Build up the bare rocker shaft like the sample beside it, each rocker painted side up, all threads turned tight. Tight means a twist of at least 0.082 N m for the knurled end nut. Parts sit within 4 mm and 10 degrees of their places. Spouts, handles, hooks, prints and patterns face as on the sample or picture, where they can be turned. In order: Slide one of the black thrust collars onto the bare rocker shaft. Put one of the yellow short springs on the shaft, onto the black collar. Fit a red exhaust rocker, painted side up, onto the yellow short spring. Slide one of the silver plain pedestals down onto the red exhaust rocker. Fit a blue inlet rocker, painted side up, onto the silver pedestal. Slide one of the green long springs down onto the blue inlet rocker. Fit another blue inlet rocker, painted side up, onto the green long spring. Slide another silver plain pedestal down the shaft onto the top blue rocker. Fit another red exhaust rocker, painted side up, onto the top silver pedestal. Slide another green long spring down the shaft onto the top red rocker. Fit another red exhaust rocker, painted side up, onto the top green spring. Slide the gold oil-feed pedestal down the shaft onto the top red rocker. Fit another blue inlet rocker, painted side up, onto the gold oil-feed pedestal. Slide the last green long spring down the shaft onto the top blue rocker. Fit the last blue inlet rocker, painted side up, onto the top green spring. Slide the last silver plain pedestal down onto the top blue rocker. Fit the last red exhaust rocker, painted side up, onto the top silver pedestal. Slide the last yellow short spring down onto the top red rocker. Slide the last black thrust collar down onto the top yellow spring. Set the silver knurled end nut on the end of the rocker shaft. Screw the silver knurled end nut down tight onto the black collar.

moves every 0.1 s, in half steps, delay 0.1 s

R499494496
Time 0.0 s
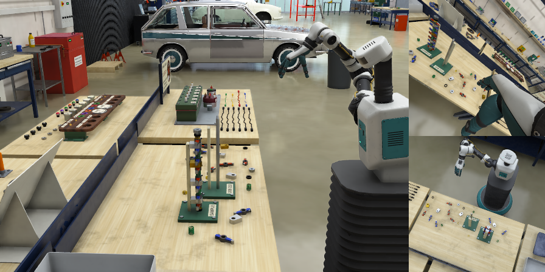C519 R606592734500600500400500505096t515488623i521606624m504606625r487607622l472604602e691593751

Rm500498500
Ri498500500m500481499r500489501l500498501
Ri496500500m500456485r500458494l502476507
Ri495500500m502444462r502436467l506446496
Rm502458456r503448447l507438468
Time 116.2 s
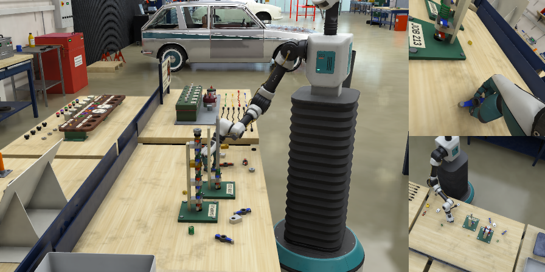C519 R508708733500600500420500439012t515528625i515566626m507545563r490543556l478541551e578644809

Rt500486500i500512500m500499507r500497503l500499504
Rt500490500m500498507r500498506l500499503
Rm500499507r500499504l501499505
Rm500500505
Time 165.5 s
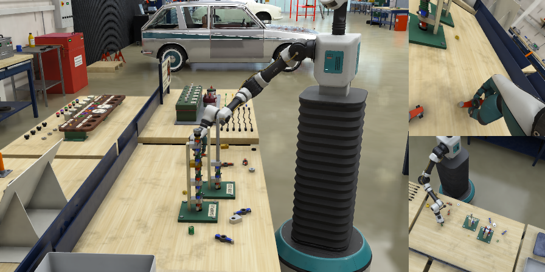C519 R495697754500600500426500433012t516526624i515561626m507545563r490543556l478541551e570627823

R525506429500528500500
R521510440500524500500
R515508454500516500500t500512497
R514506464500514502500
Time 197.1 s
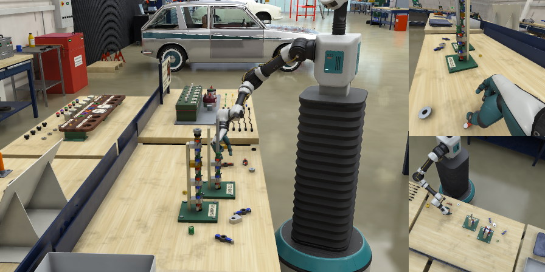C519 R528695746536587465430500428031t515515625i515579626m506544574r490540566l478539560e569616839

R500514524500472500500
R501512520500476500500
R502508516500478500500
R502504512500484500500
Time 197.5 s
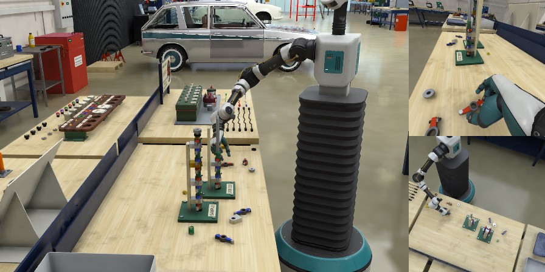C519 R528699752541587472445500417031t515515625i515579626m506544574r490540566l478539560e565614836

R503502509500490500500
hold
R502498500500498500500
hold
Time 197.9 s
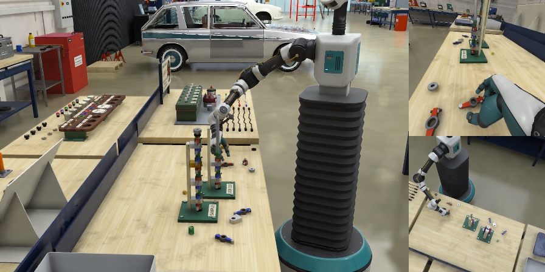C519 R528700754543587475452499413031t515515625i515579626m506544574r490540566l478539560e565614834

hold
R502498498
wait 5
R500498498
R501498496
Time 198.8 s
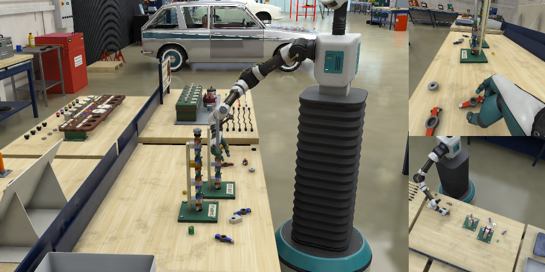C519 R528700754543587476452499412031t515515625i515579626m506544574r490540566l478539560e565614834

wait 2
R502496498
hold
R503500496t500505500i500494500
R502508488502498498500
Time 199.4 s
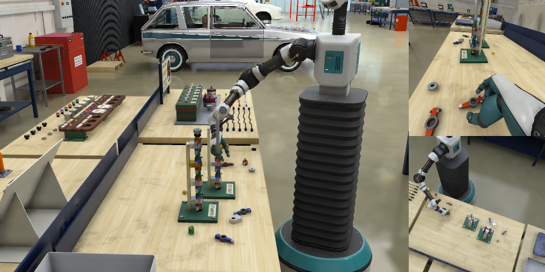C519 R528700754543587476452499412031t515515625i515579626m506544574r490540566l478539560e565615834

R503520482t500505500i500494500
R501530482t500505500i500493500
R502532484t500504500i500493500
R501526490t500504500i500493500
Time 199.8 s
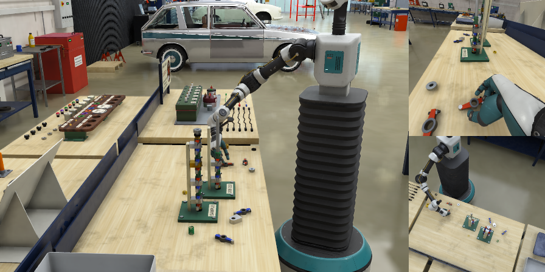C519 R528704751545586477453501412022t515521625i515572626m506544574r490540566l478539560e567621830

R503514494t500505500i500493500
R502506498t500505500i500493500
Rt499505500i500493500
Rt500501500i500496499
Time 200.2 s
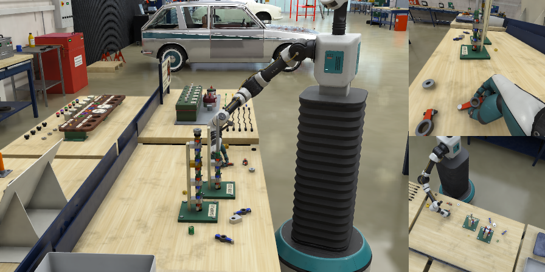C519 R528708750544586477453500412013t515526625i516564626m506544574r490540566l478539560e569625826

Rt500506498i501493497m500500499l501500499
Rt501510497i502489496m500500497r500500497l501500497
Rt500509498i501492498
Rt500506499i501495499m500500497r500500497
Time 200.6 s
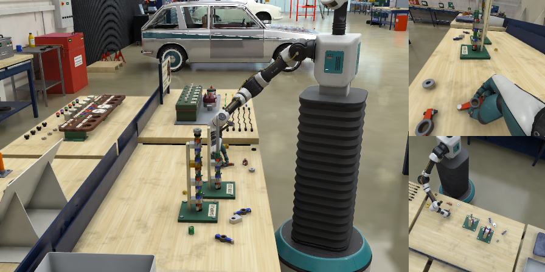C519 R528708750544587477453501412012t516526624i516561625m506544574r490540565l479539559e569625826

Rm500500497r500500497l500500498
Rm500500497l500501498
R500490498m500500497r500501498
R500480498
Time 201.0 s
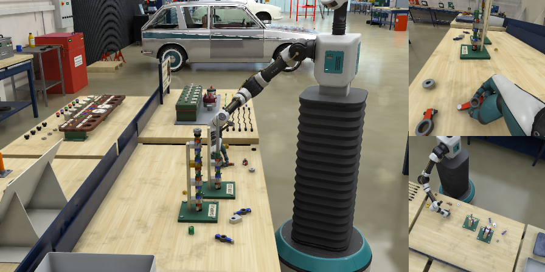C519 R528708750544587477453501412012t515526624i516562626m506544569r490540561l479539555e569625826

R500462498
R502446498
R501432492500504500500t501507498i500494498m500500499r500501499l500501499
R500426484500510500500t501508498i500493498
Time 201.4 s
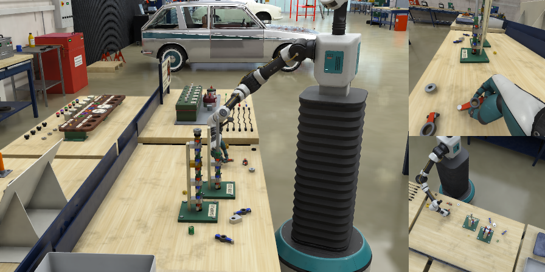C519 R527701750544587477453501412012t515526625i516562626m506544568r490541560l479540555e567620830

R500422470500518500500t501509498i500492498m500500498r500501498l500501498
R500420460500526500500t501510498i501490497m500500497r500501498
R501426454500530500500t502511498i502489497r500501497l500501498
R503434454500530500500t502512497i502488496m500500497
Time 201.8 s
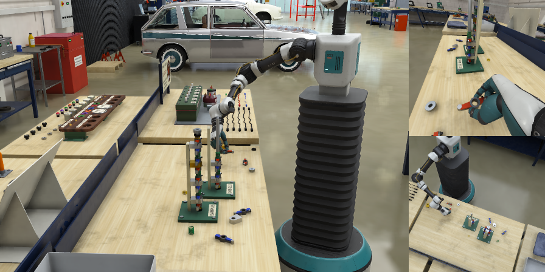C519 R527687744540587471442501419011t515527624i515562626m506544565r490542558l478541553e562608836

R504440456500530500500m500501498
R505440454498534500500t501512497l500500499
R503438452498536500500r500501499
R504436448498540498500
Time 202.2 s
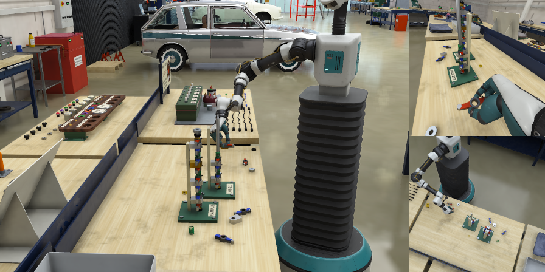C519 R527676735534587464426501433011t516527624i515561626m506545563r490543557l478542551e562605838

R502436448500540500500
R502436446500542500500
R502436446500542500500
R504436444498542500500
